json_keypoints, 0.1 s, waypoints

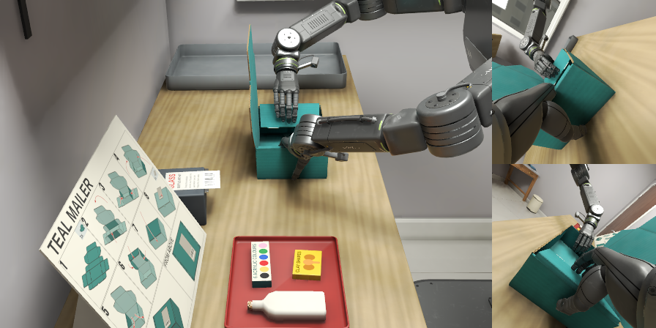R 541 -92 62, 0 24 -97, -1 97 24, 55, tips 12 3 104, 17 70 105, 4 72 105, -10 70 102, -23 71 92. L 538 123 22, 25 -21 -95, -1 98 -22, 27, tips 13 -19 104, 18 -59 105, 4 -59 105, -11 -60 102, -23 -62 92. Camera 569 1424 719, 5 -88 -46, -100 -5 -3
{"right": {"points": [540.9, -121.0, 178.0, 541.0, -128.2, 52.4, 540.0, -55.2, 70.8], "thumb": [12.3, 3.2, 104.0], "index": [17.2, 70.2, 105.0], "middle": [3.8, 72.0, 105.0], "ring": [-10.3, 70.5, 102.0], "little": [-23.3, 71.3, 92.2]}, "left": {"points": [508.6, 147.4, 135.7, 537.7, 145.7, 16.9, 538.4, 99.7, 27.1], "thumb": [12.8, -19.3, 104.5], "index": [17.8, -59.1, 105.2], "middle": [3.6, -59.0, 105.5], "ring": [-10.8, -59.9, 102.5], "little": [-23.1, -61.6, 92.2]}}

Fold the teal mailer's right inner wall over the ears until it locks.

{"right": {"points": [542.8, -116.8, 163.1, 542.6, -126.1, 39.8, 541.8, -67.3, 49.8], "thumb": [12.5, 15.2, 104.0], "index": [17.2, 64.5, 105.0], "middle": [3.8, 69.2, 104.9], "ring": [-10.3, 65.0, 102.0], "little": [-23.3, 67.3, 92.1]}, "left": {"points": [506.5, 146.3, 123.1, 537.8, 147.0, 4.8, 538.2, 100.6, 14.2], "thumb": [12.7, -19.4, 104.5], "index": [17.8, -58.5, 105.1], "middle": [3.7, -58.2, 104.5], "little": [-23.1, -61.4, 91.7]}}
